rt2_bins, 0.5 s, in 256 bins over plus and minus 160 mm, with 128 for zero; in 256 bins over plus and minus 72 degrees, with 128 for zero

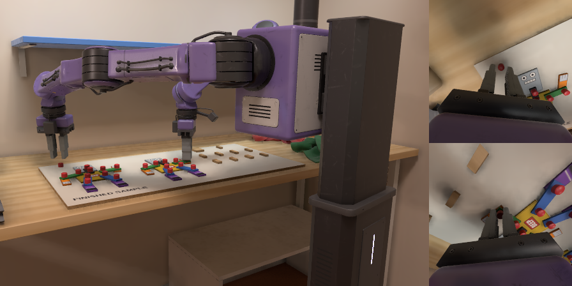R 437 64 35, 0 0 -100, -70 71 0, 15. L 656 397 51, 9 -9 -99, -71 -70 0, 24. Base. Camera -518 834 321, 72 -67 -19, -68 -73 1

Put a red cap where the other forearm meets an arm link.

0 128 128 128 128 128 128 188 127 127 112 128 128 128 190 128 128 128
